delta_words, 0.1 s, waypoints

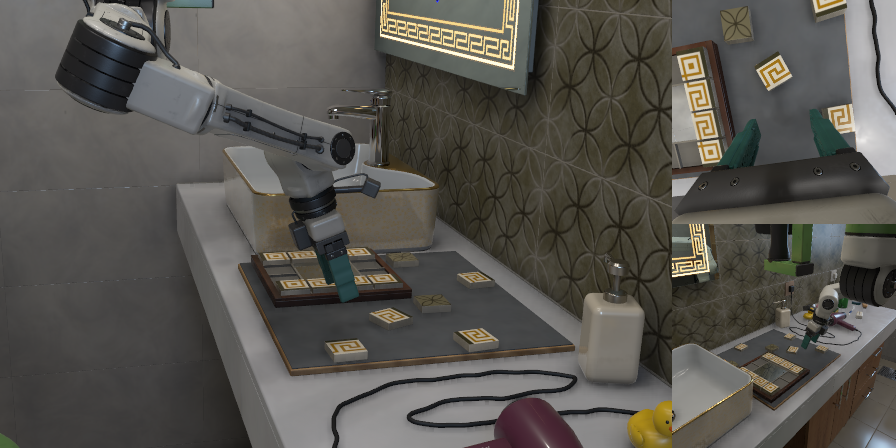R 18 462 1307, 31 95 9, 28 0 -96, 70. Base. Camera 1349, 1 27 96, 100 -3 0

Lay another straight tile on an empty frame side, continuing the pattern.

R right 5 down 4 near 30 cw 2 tipright 1 B500500500
